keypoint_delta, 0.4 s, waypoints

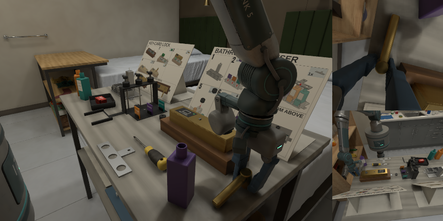R 171 338 366, -3 100 4, -57 -5 82, 27. Camera 357, -1 40 92, 100 2 0

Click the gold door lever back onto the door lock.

R501494500484500522513502480
